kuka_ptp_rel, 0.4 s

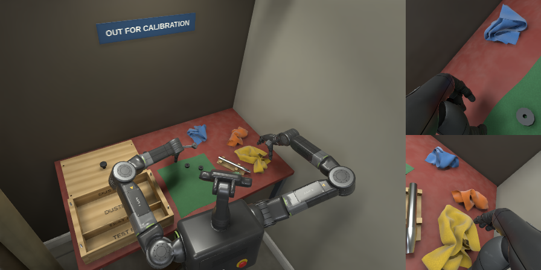R joints 33 123 -25 113 114 -45 9, 405 -473 999, 0 0 -100, 100 0 0, 96, tips 15 -12 123, 21 106 124, 4 106 125, -13 107 122, -28 104 102. L joints 116 14 -107 86 73 -61 68, 595 -21 907, 0 0 -100, -98 20 0, 28, tips 15 -17 124, 15 -76 125, 6 -44 74, -10 -40 66, -21 -39 60. Torso joints 192. Base. Camera -317 306 2026, 64 -34 -69, -39 -91 9

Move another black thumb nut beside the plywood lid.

R: PTP_REL {A1 -0.16, A2 0.02, A3 0.18, A4 0.00, A5 -0.03, A6 -0.01, A7 0.11}
L: PTP_REL {A1 -1.44, A2 -5.27, A3 0.60, A4 3.51, A5 -3.93, A6 -2.05, A7 7.37}
L: GRIP(27.4)
